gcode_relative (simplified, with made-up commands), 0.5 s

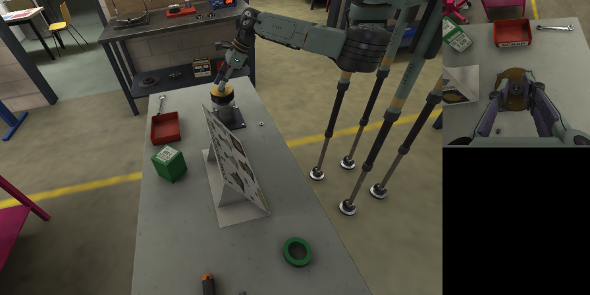R 736 -146 183, 52 -15 -84, -28 -96 0, 28. Base. Camera 984 651 638, -18 -70 -69, -93 35 -11

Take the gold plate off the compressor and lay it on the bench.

G91 G1 X-1.2 Y-0.7 Z28.7 A0.0 B0.0 C0.0 S0.0
